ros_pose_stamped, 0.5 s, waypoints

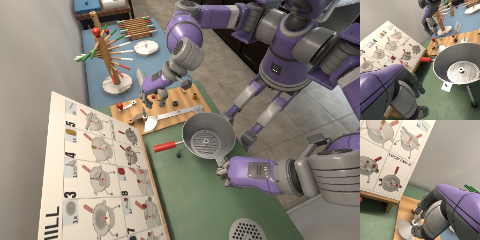R 650 -136 984, 3 -1 -100, 77 -63 3, 23, tips 15 28 124, 24 66 125, 6 66 125, -10 40 66. L 636 222 1008, 0 0 -100, -54 84 0, 26, tips 15 -27 125, 23 -67 126, 6 -67 125, -10 -40 66. Base. Camera 823 220 1448, -35 -44 -83, -78 63 0
right_pose: {position: {x: 0.6502, y: -0.1358, z: 0.9840}, orientation: {x: 0.903, y: 0.429, z: 0.014, w: 0.010}}
right_gripper: {position: 0.0231}
right_thumb: {thumb_x: 0.0150, thumb_y: 0.0277, thumb_z: 0.1243}
right_index: {index_x: 0.0236, index_y: 0.0660, index_z: 0.1253}
right_middle: {middle_x: 0.0062, middle_y: 0.0656, middle_z: 0.1250}
right_ring: {ring_x: -0.0101, ring_y: 0.0401, ring_z: 0.0663}
left_pose: {position: {x: 0.6365, y: 0.2221, z: 1.0080}, orientation: {x: 0.281, y: -0.960, z: 0.000, w: 0.000}}
left_gripper: {position: 0.0257}
left_thumb: {thumb_x: 0.0148, thumb_y: -0.0265, thumb_z: 0.1246}
left_index: {index_x: 0.0234, index_y: -0.0673, index_z: 0.1255}
left_middle: {middle_x: 0.0063, middle_y: -0.0670, middle_z: 0.1254}
left_ring: {ring_x: -0.0100, ring_y: -0.0402, ring_z: 0.0660}
base: {forward: 0.0000, left: 0.0000, turn_left: 0.000}

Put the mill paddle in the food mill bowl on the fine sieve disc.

right_pose: {position: {x: 0.6740, y: -0.1990, z: 0.9532}, orientation: {x: 0.990, y: 0.140, z: 0.020, w: 0.018}}
right_thumb: {thumb_x: 0.0150, thumb_y: 0.0276, thumb_z: 0.1240}
right_index: {index_x: 0.0236, index_y: 0.0661, index_z: 0.1253}
right_middle: {middle_x: 0.0059, middle_y: 0.0657, middle_z: 0.1258}
right_ring: {ring_x: -0.0101, ring_y: 0.0401, ring_z: 0.0664}
left_pose: {position: {x: 0.6366, y: 0.2222, z: 1.0079}, orientation: {x: 0.281, y: -0.960, z: 0.000, w: 0.000}}
left_gripper: {position: 0.0258}
left_thumb: {thumb_x: 0.0149, thumb_y: -0.0264, thumb_z: 0.1245}
left_index: {index_x: 0.0234, index_y: -0.0674, index_z: 0.1255}
left_middle: {middle_x: 0.0063, middle_y: -0.0669, middle_z: 0.1254}
left_ring: {ring_x: -0.0099, ring_y: -0.0402, ring_z: 0.0654}
